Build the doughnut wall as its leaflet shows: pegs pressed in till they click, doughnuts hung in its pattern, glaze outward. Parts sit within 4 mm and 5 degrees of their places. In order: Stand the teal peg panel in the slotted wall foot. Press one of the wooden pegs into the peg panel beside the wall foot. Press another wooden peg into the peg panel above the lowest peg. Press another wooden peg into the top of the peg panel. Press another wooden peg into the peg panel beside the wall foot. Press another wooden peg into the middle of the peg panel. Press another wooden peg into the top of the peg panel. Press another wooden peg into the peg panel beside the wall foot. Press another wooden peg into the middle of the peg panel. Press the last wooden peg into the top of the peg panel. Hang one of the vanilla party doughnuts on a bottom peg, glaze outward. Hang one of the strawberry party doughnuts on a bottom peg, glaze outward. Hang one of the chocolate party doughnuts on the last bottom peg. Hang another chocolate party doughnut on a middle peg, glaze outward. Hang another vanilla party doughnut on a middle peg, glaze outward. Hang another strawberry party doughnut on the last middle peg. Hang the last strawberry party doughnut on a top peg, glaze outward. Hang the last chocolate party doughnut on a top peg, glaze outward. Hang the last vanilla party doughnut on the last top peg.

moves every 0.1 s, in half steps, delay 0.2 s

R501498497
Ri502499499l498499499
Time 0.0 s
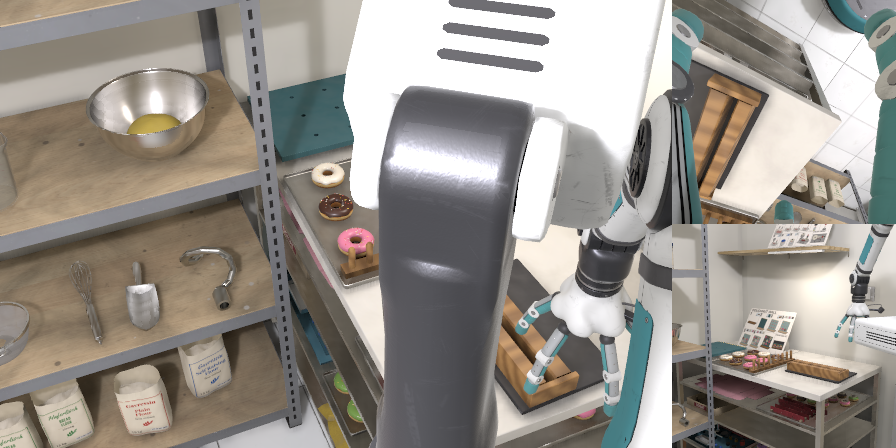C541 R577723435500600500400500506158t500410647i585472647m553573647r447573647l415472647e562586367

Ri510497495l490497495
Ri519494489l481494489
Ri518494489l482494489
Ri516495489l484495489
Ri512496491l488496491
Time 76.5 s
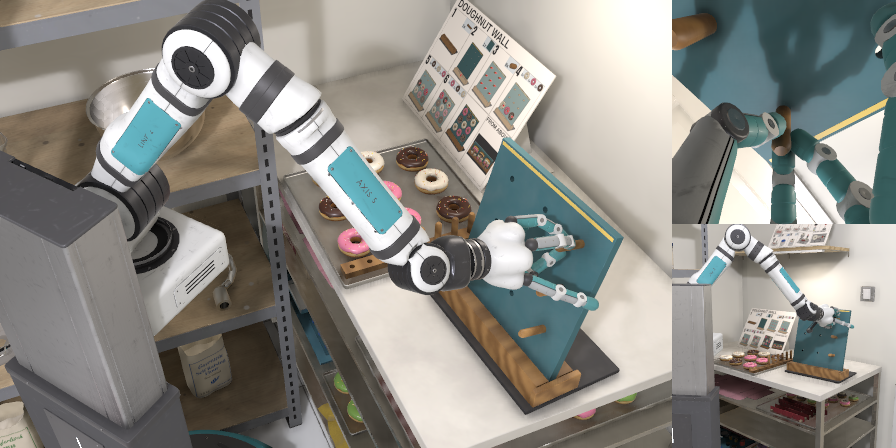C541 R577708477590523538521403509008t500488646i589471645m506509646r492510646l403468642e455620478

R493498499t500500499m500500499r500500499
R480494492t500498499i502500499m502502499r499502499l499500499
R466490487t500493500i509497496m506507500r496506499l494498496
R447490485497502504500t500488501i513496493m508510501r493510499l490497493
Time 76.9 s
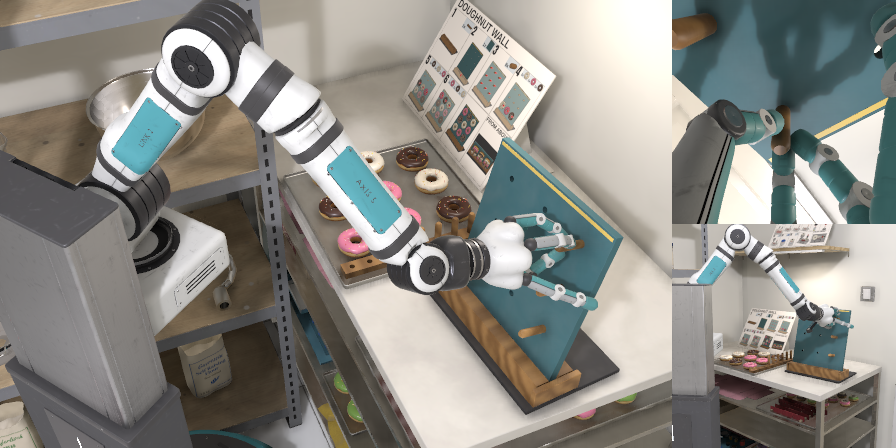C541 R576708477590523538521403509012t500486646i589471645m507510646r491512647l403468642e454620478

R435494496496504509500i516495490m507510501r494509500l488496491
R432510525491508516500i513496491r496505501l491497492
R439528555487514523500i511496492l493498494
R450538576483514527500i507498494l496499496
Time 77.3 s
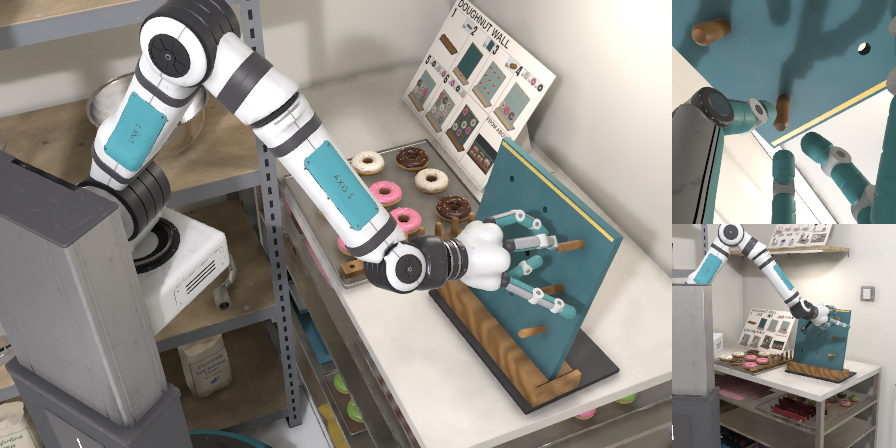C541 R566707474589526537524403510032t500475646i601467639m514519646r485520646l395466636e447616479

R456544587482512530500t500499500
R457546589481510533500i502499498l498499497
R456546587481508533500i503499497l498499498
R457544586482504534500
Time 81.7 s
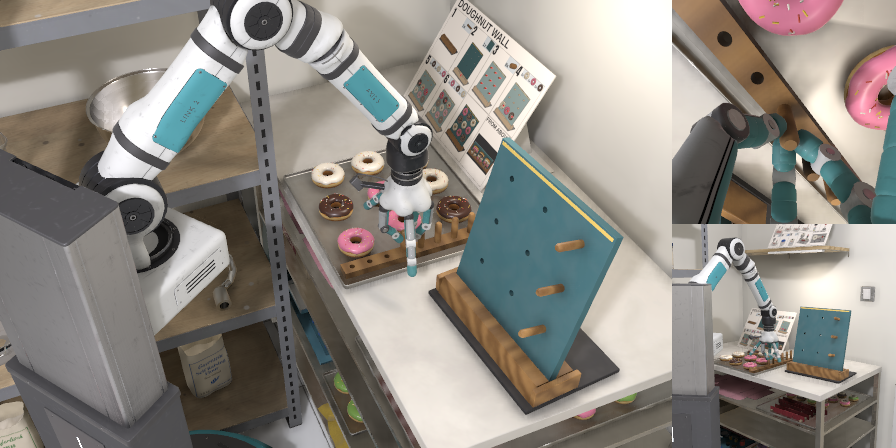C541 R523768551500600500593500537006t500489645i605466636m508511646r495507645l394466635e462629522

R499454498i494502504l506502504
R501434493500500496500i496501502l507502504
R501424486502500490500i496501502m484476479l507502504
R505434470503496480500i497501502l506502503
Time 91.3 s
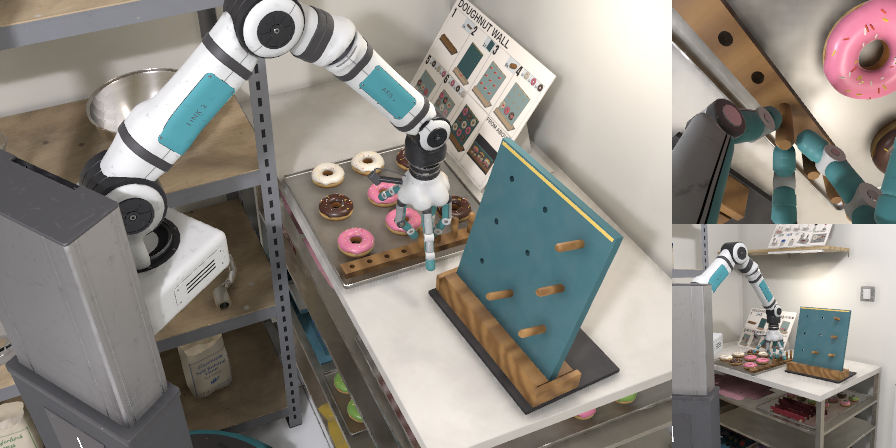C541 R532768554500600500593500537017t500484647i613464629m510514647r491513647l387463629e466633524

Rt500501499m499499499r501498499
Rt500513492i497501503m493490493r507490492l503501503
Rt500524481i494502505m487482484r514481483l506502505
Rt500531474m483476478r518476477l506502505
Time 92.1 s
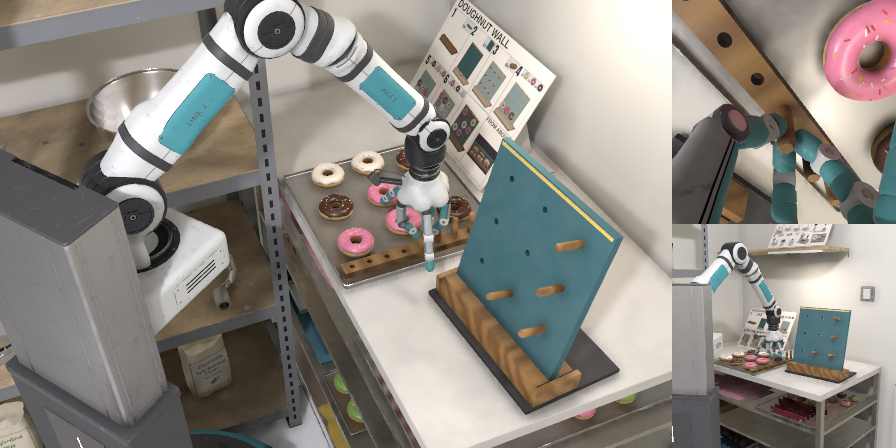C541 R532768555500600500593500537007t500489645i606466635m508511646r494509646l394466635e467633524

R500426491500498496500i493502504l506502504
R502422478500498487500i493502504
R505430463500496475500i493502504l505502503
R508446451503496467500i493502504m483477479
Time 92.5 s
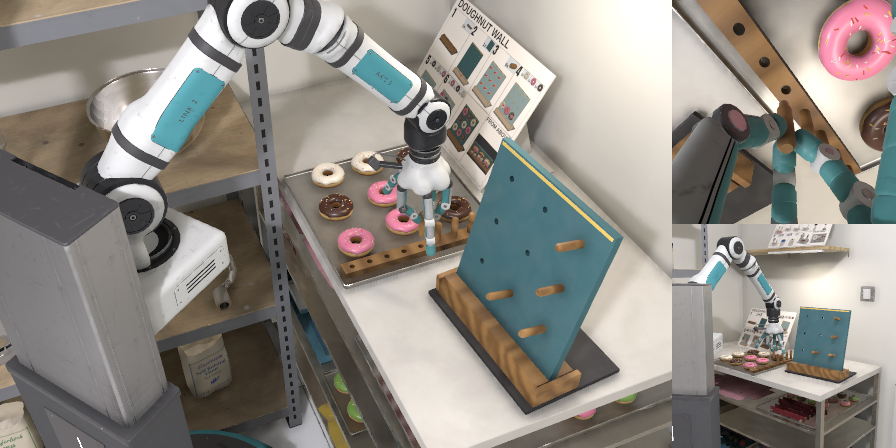C541 R532755553503600500593497537007t500489645i598468640m508511646r494509646l401468640e461627521

R508466443504494464500
R512478442505494463500i496501502l503501502
R514480441506494465500
R513480439508496464500
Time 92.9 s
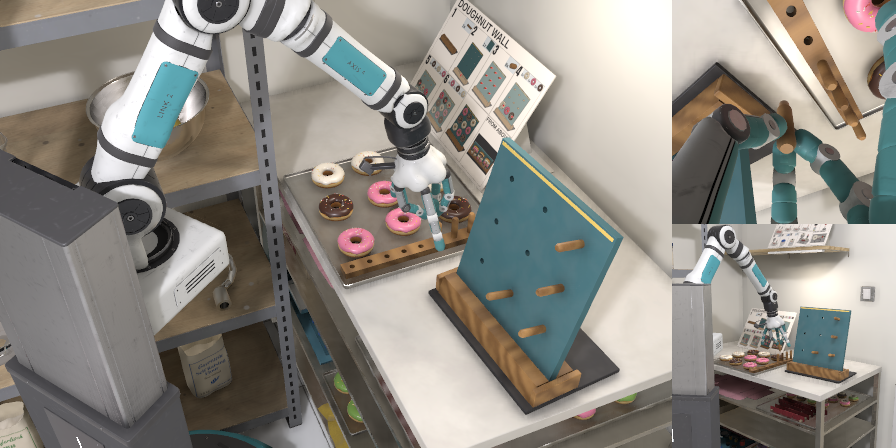C541 R535746543527596503588475540007t500489645i591471644m507511646r494509646l405470643e450617514

R512480437511496465500
R513478434511496465500
R513478432512496467500l499500499
R513478432513496466500
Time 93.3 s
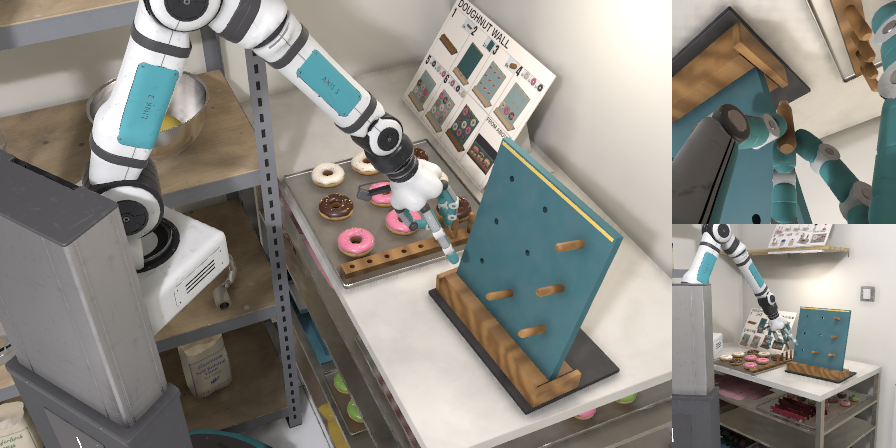C541 R538741530550586510577450541007t500489645i590471645m507511646r494509646l407470644e442612507

R517476430516496466500
R517476430519498467500m483476478l502500501
R517478430520498469500
R517478430520498469500
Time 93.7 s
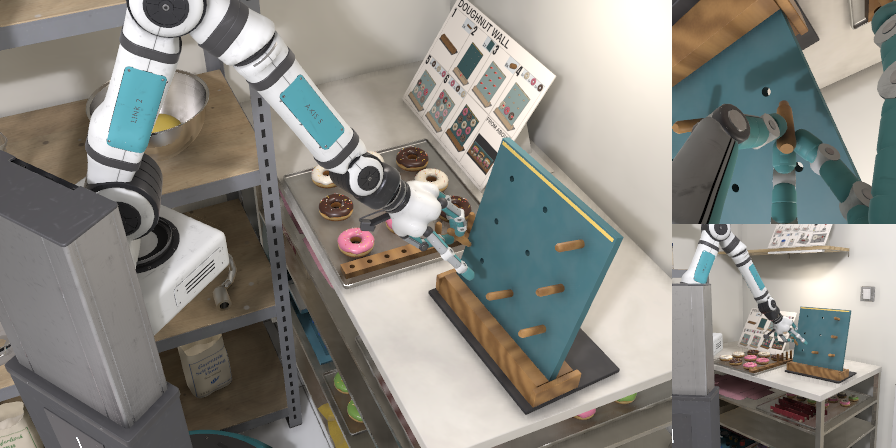C541 R542736516569569521561429536007t500489645i590471645m507511646r494509646l407470644e439610500

R516480432522496470500
R515480435522496470500
R517482439523496472500
R521484446522496473500
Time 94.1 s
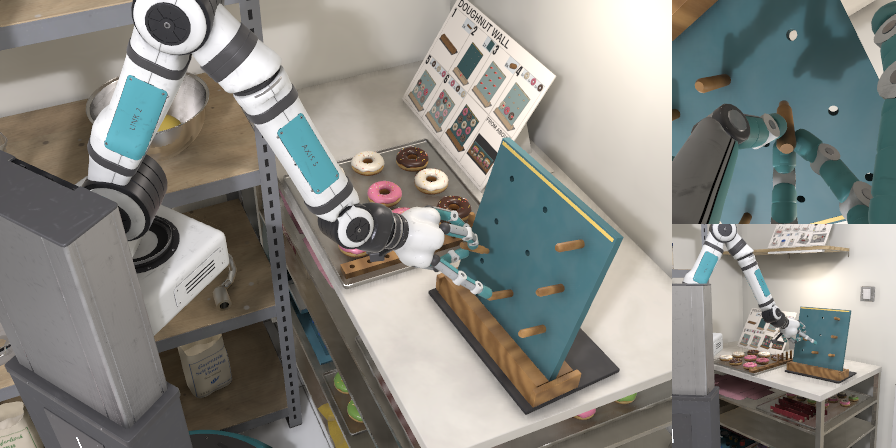C541 R546732502581548532542413525007t500489645i590471645m508511646r494509646l409470645e443612492

R525488457519494476500
R529492473514496484500
R534500491510498488500
R529502503
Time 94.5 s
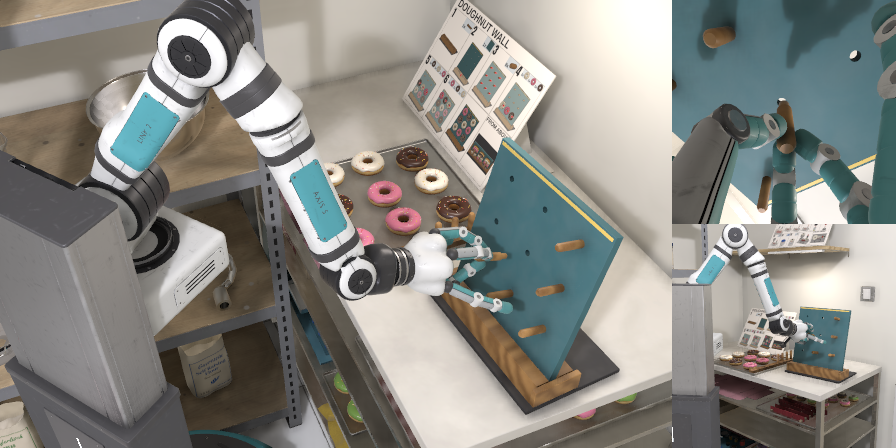C541 R551728492587528541525404512007t500489645i590471645m508511646r494509646l409470645e453618482

R514502504501500497500
hold
hold
hold
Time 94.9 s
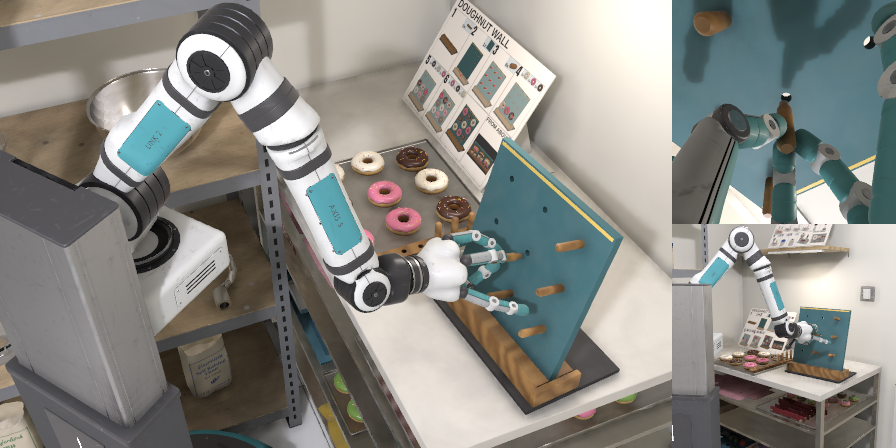C541 R556728491588523542521403510007t500489645i590471645m508511646r494509646l409470645e458622479

hold
R499498503
R497498504
hold
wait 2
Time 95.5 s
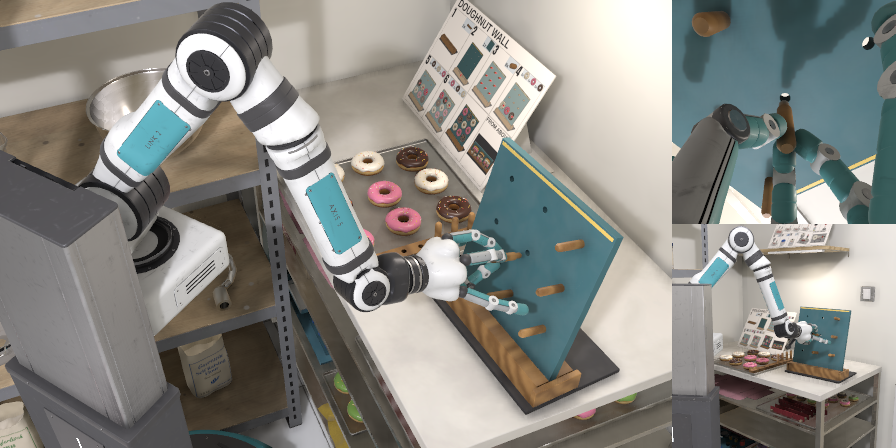C541 R556728492588523542521403510007t500489645i590471645m508511646r494509646l409470645e458622480

R506500503503496496500
R514502504503494494500
R516504505
R514500506
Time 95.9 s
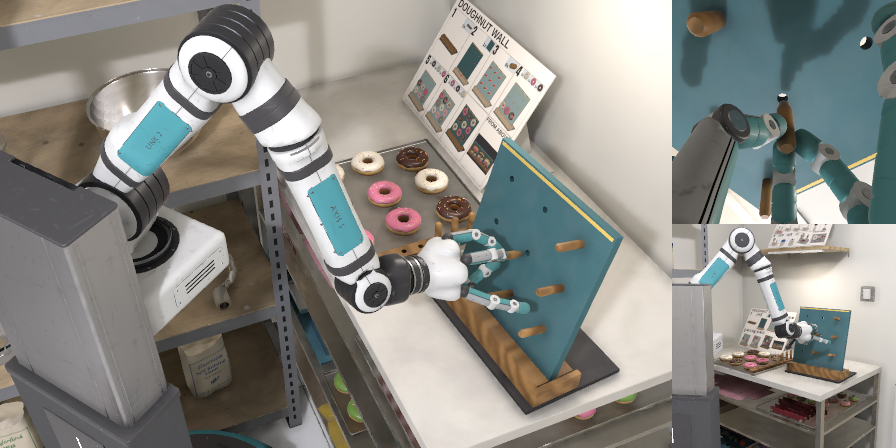C541 R557728492587521544519402509007t500489645i590471645m508511646r494509646l409470645e459623479

R511500508
R508502507
R507502505
R510500506t500527478m483476477r517478479
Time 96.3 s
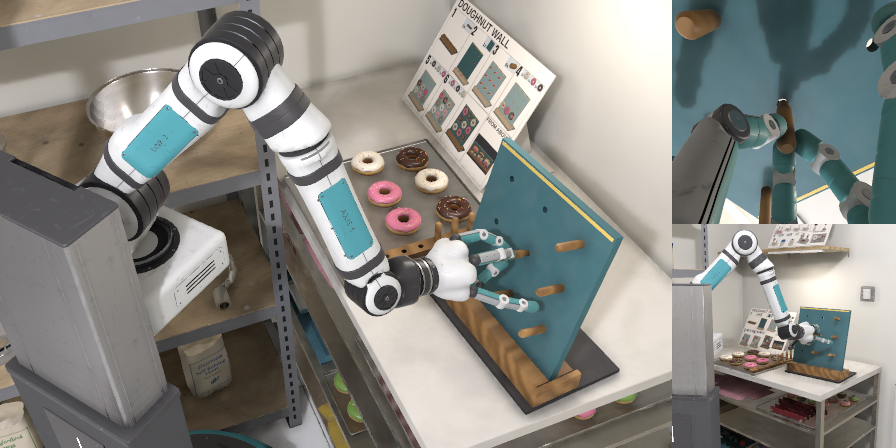C541 R560729493587520544518402509007t500489645i590471645m508511646r494509646l409470645e462625479

R514502509
R516502509
R515502510
R517504511
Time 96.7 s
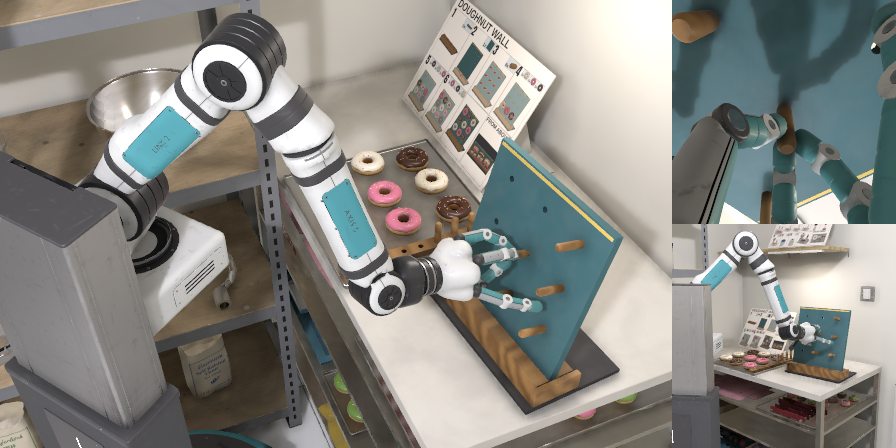C541 R561730494587520544518402509007t500489645i590471645m508510645r494509646l409470645e463626480

hold
Rt500529477m483477480r516477479
R507500505
R506500506
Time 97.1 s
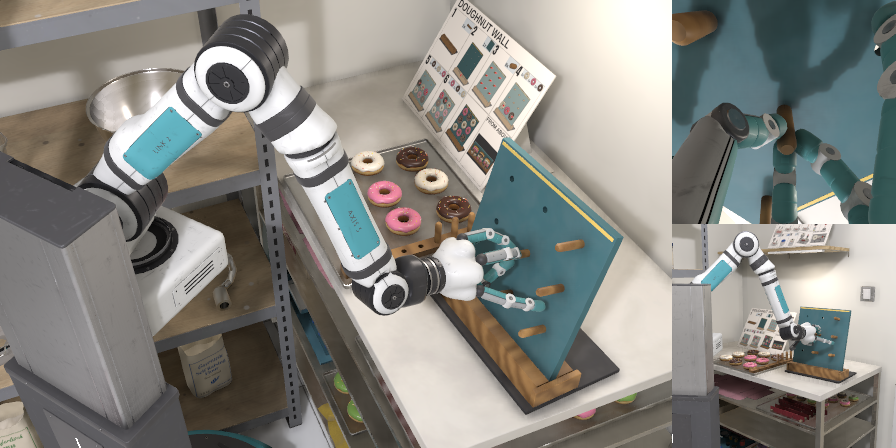C541 R562730494587520544518402509007t500489645i590471645m508510645r494509645l409470645e464627480

R506500506
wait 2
R505498504t500516490m491488491r509488491
R502498504t500501500m500499500r500499500
Rt500499500m500501500r500501500
R502498504
R499498503t500500499m500500499r500500499
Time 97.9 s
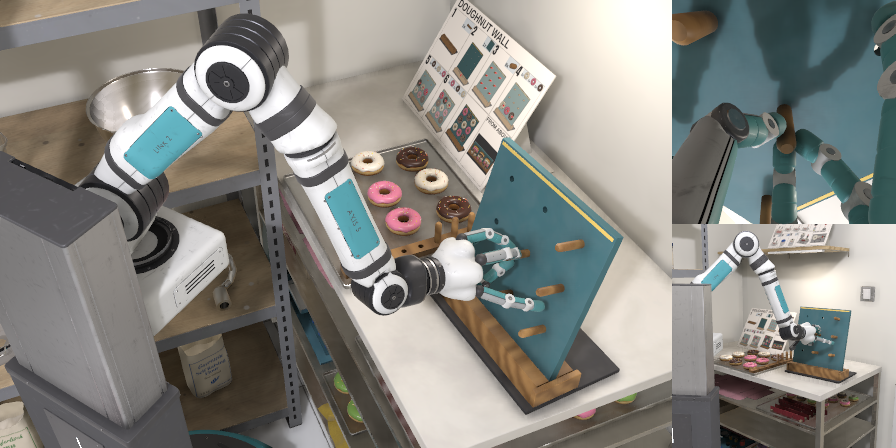C541 R562730494587520544518402509010t500488646i590471645m508511646r493510646l409470645e463627480

R493496499t500500499m501501499r500501499
R480494492t500496499i502500499m503504499r497504499l499500499
R467490488499502503500t500490500i512496493m506507501r493509500l489496493
R450488486495502507500t500487501i513496492m507509502r492510501l484495490
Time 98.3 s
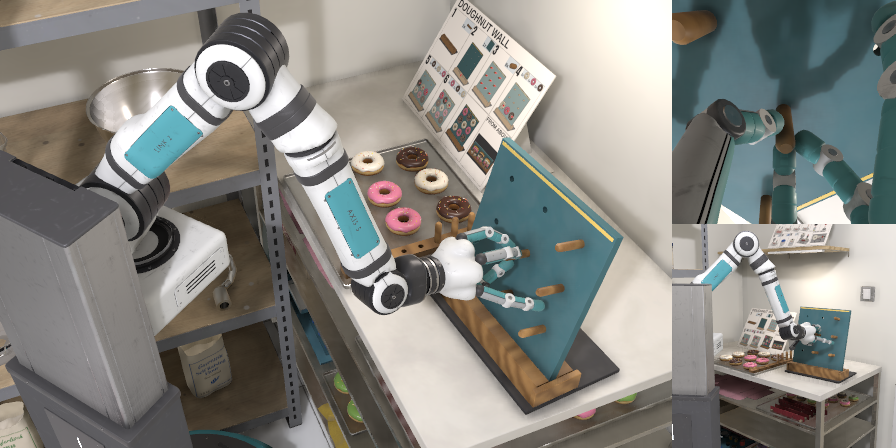C541 R562730494587520544518402509013t500486645i590471645m509512645r492511646l409470645e463626480

R439488492490504512500t500491501i515495490l483495488
R445496511484506517500t500496501i512496491l489497491
R458506536480508522500i509497493
R468512551478508527500i506498495
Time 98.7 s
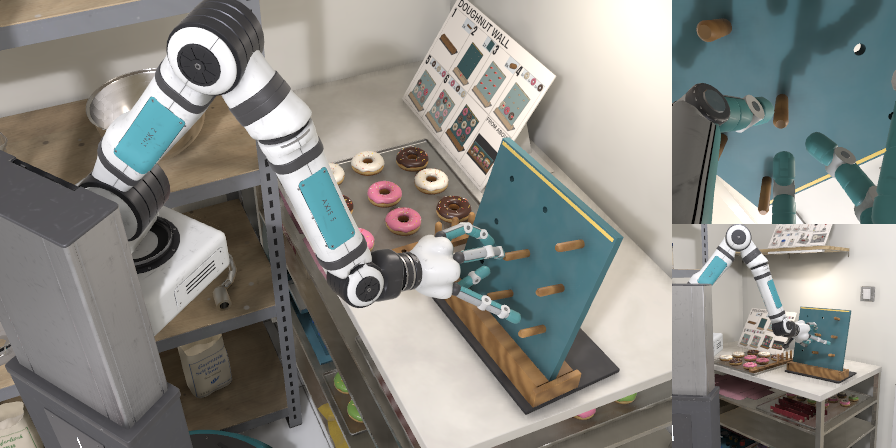C541 R551728492587528541525404513036t500474646i604466636m516521647r485521646l393465634e455620480

R471516556477506528500i504499497
R473518560478504530500
R474520562478504530500
R477518562478504530500
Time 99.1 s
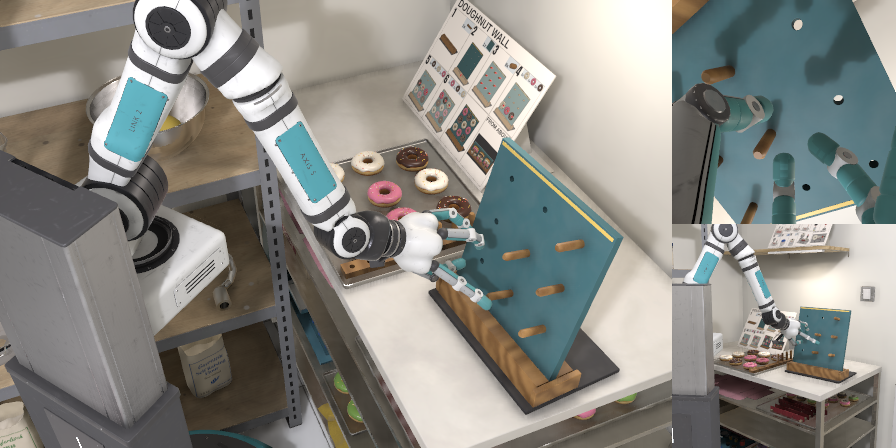C541 R544732502581550530543414526038t500473647i612464630m516522647r484522646l393466635e444613490

R479520563478502532500
R483520566481502533500
R488522567482502534500
R495522571484504534500
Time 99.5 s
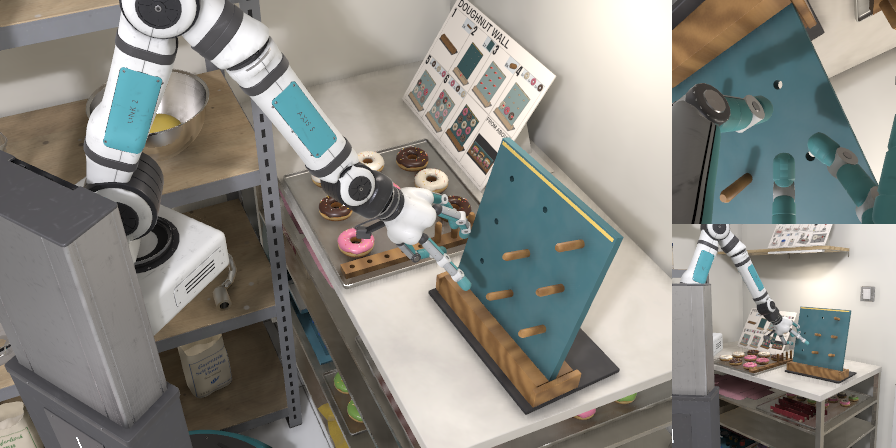C541 R539737516568571519562431537038t500473647i613464629m516522647r484522646l393466635e438610498

R500522572487504534500
R503522573487504534500
R504522575489504535500
R509522572492506536500
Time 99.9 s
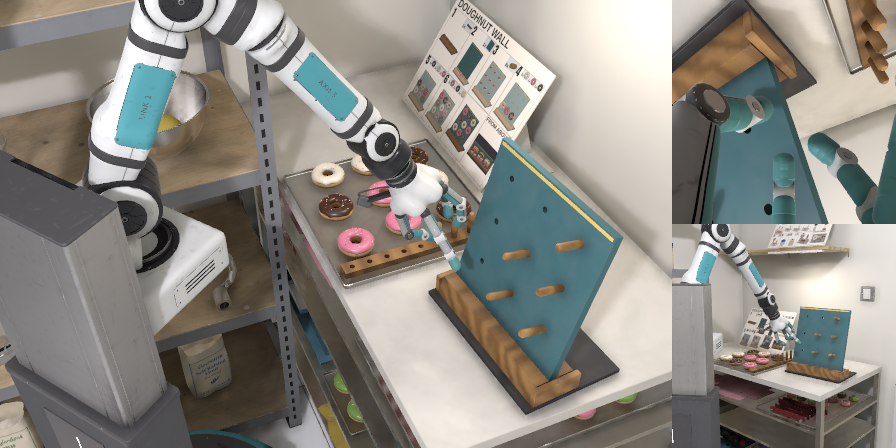C541 R538742531548587508578453542038t500473647i613464629m516522647r484522646l393466635e441612505

R511522571493506538500
R510520570495506537500
R510522565498506535500
R506530554501504531500
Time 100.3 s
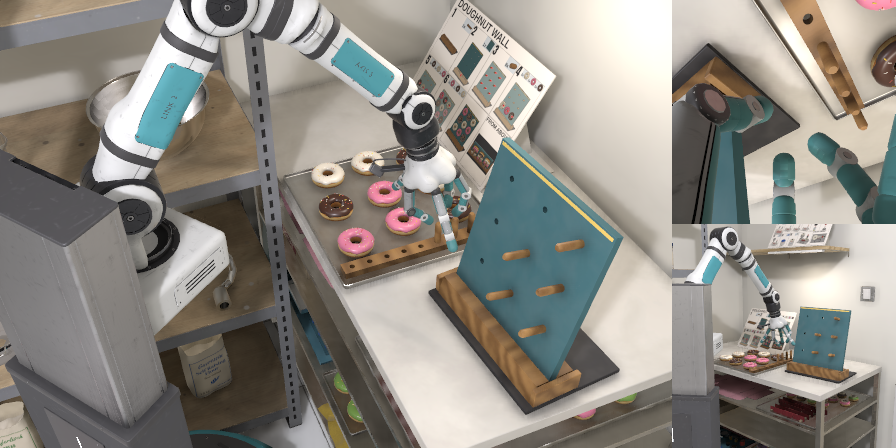C541 R540747546523597501589479540038t500473647i613464629m516522647r484522646l393466635e452619515

R502538542500504525500
R500542525501502515500
R499538512501502506500
R498522501
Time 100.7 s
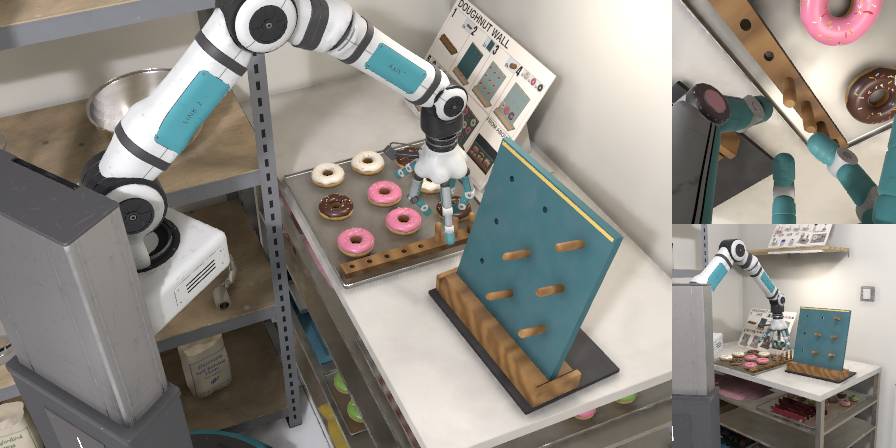C541 R541754557502600500593498537038t500473647i613464629m516522647r484522646l393466635e464630522

R497506499500500500500
hold
R499498498
hold
hold
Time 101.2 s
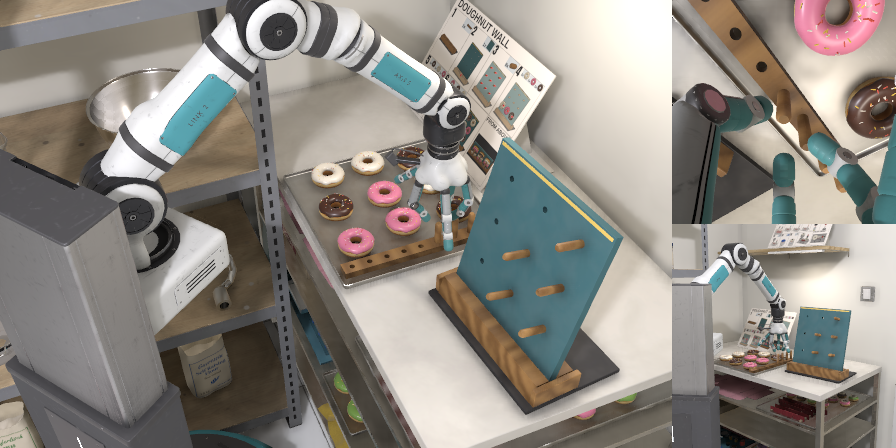C541 R541759558500600500593500537038t500473647i613464629m516522647r484522646l393466635e467634524

hold
R498498496
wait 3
R500512500t500503500m497497500r502498500l494498494
R500526500501500502500t500505500m496495500r503496500
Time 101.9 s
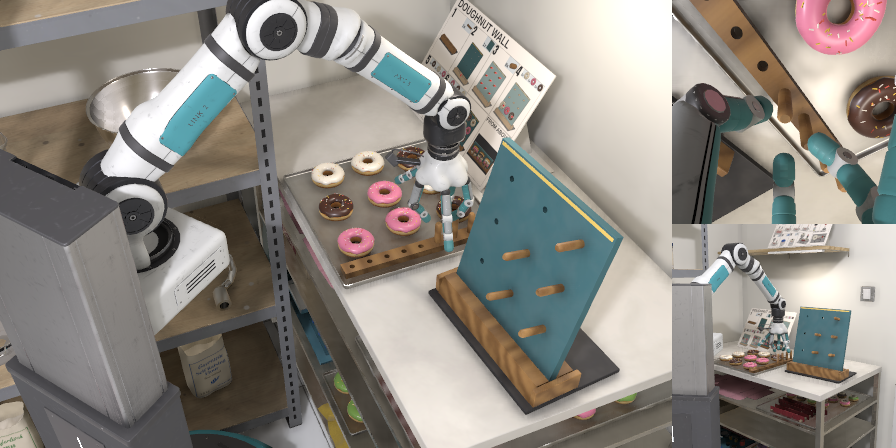C541 R541759558500600500593500537038t500473647i613464629m516522647r484522646l393466635e467634524

R497534499t500505500
R497532499t500505500m496495499r503496500
R497526499t500505500m496495499r503496500
R499516498t500505500m497495500r503496500
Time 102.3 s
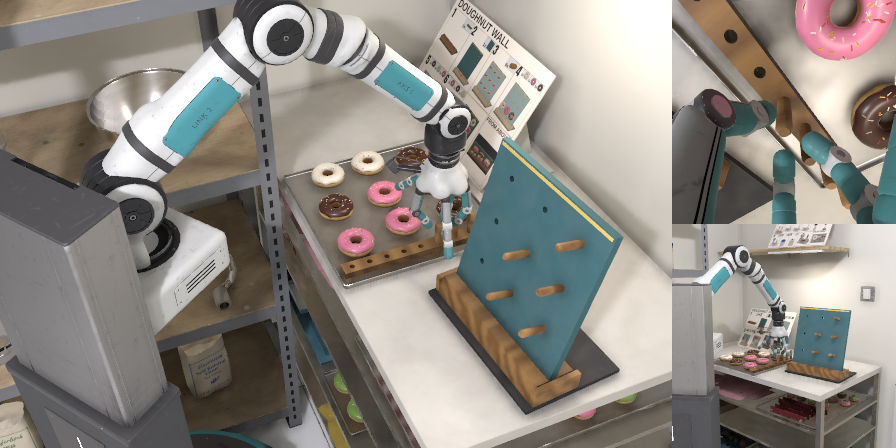C541 R541765558499600500593501537028t500478647i613464629m513518647r487519647l392465634e469636525

R499506498t500505500m497496500r503496500
Rt500505500m497496500r503496500
Rt500505500m497496500r503496500
Rt500505500m497496500r503495500
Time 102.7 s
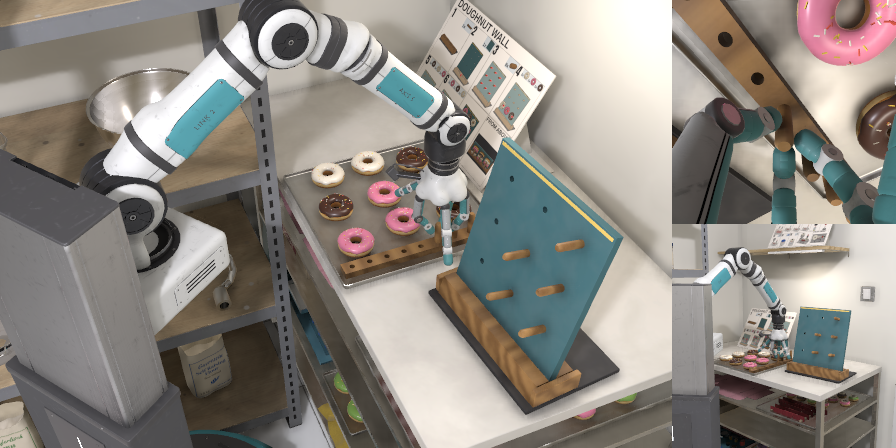C541 R541768558499600500593500537016t500484647i613464629m509512647r490514647l392465633e471639526

Rt500500499m500499500r503495500
Rt500507496m496494496r504495497l496498496
R497496499t500520487i497500502m489485488r510486489l498499498
R497478499t500526482i494502505m486481484r513483484l502500501
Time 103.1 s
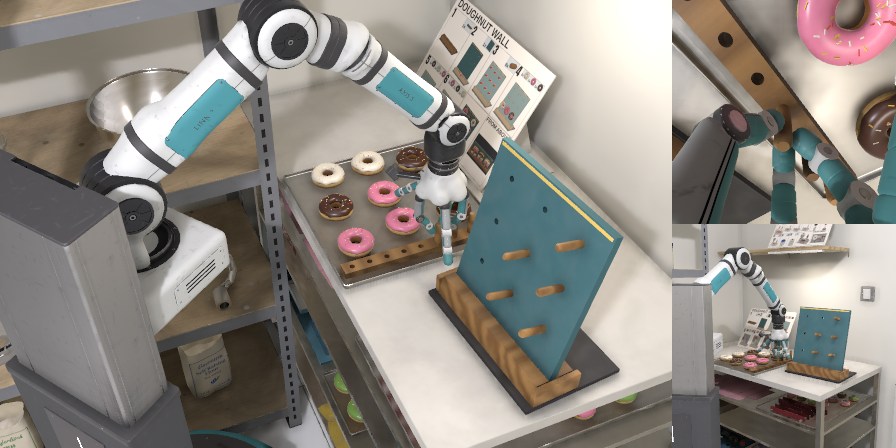C541 R541768558500600500593500537011t500486647i613464629m508511648r492511648l392465633e471638526

R499454498t500524483i494502505m487482485l505502504
R499430494500500496500i494502505m487482486l505502504
R500418487500500491500i494502505l503501502
R497416470500500482500t500524483i494502505m487482485r513482485
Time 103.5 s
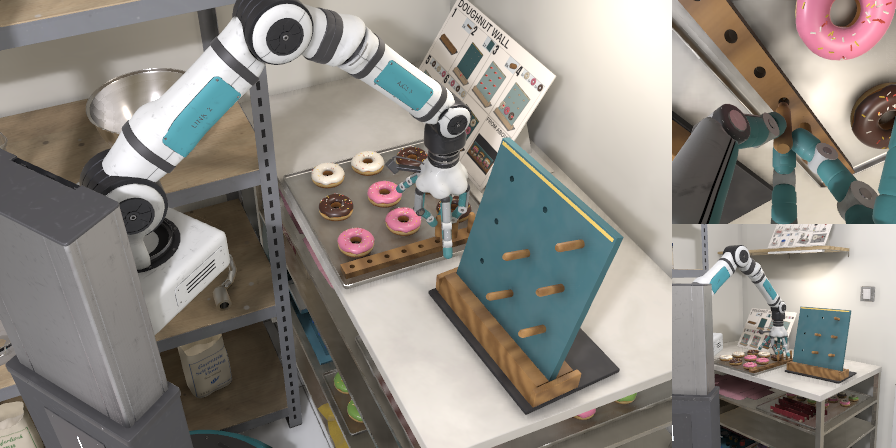C541 R541762558500600500593500537008t500489646i607465634m507509646r493510646l398467638e469636525

R496424450501498472500i494502504m486481485r513481485
R492438438502498465500t500525482i494502504m486481484l498499499
R491452432503498462500i497501502m486480484r514481484
R491460432504498464500t500526481i496501502m486480483r514480483
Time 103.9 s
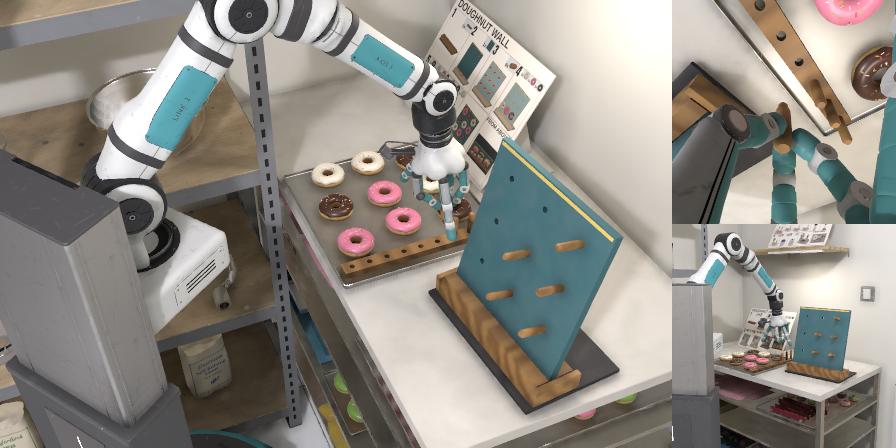C541 R541745550516599501591485538008t500489646i600468640m507509646r493510646l403468642e458624519

R491460432506498465500m485479483r515480483
R493460431508498464500t500527480m485479482r515479482
R495460430510498463500i496501502
R497460431512498464500t500528479i496501502m484478481r516478481
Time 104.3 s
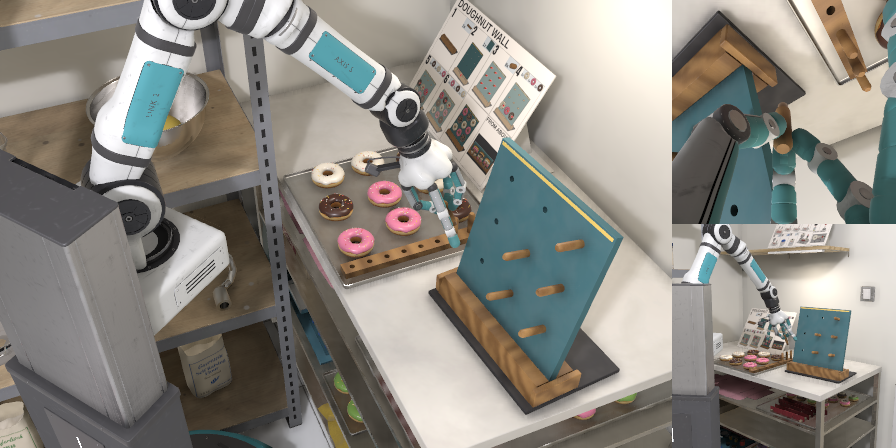C541 R540736536542591505583460538008t500489646i595469642m507509646r493510646l400467640e443613509

R502460431513498466500l501500500
R509458432514498467500t500529478i497501501m484477480r516478480
R514458433516498466500t500529477r517477479l502501501
R520456435519498467500i498501501m483476479l504502503
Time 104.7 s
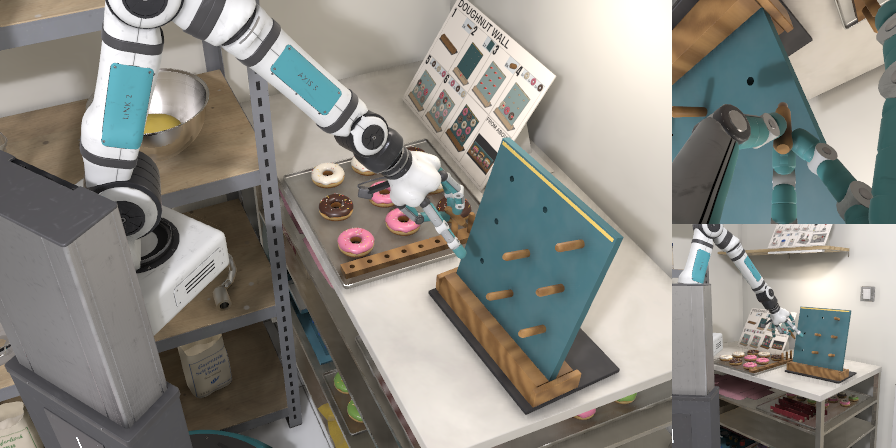C541 R541728522564576513569436534007t500489646i591470644m506509646r493510646l401468641e431608502

R524456435519496467500t500530476m483476478r517476478l505502503
R528456438519494467500l504501502
R531458438520494469500l501500500
R532460440521492471500l501500500
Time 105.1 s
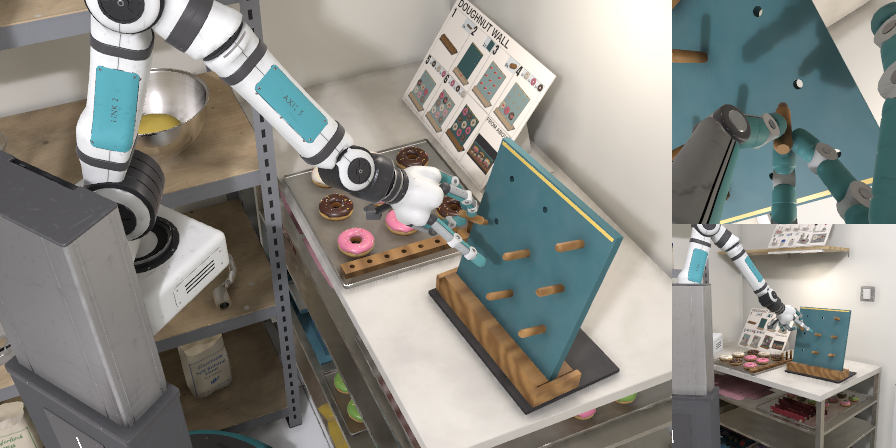C541 R545718509579556524550418526007t500489646i589471645m506509646r493510646l406469643e428607497

R533462442520490474500l502501501
R535466450519490476500
R537472462516492478500l503501501
R538486482512494484500
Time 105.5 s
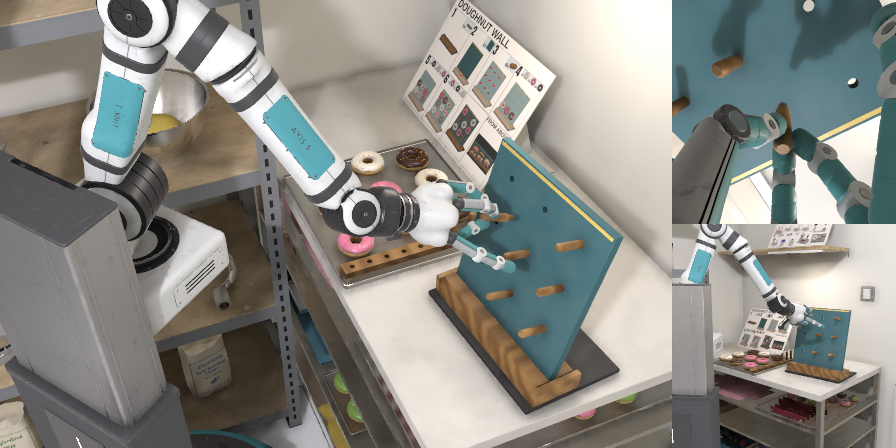C541 R552709497586535536531406516007t500489646i589471645m506509646r493510646l407470644e434609491

R536496499507496492500
R523500506503498496500
hold
hold
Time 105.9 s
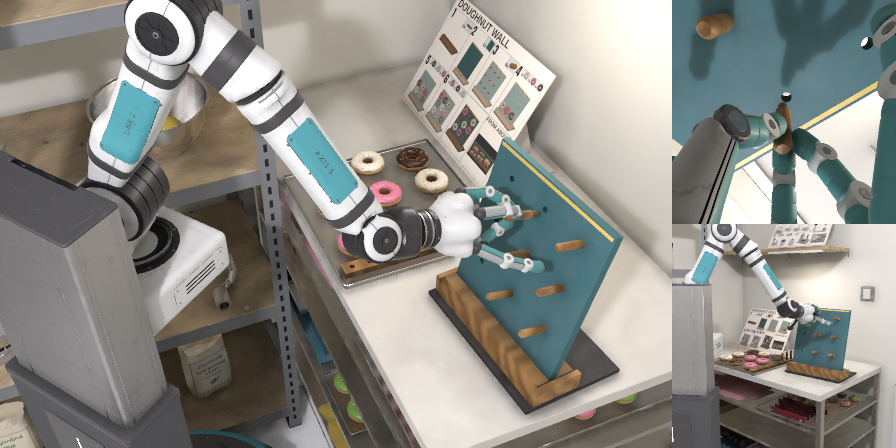C541 R560707493587524542522403510007t500489646i589471645m506509646r493510646l410471645e443613486

hold
hold
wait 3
R504500507500498500500
R509500513
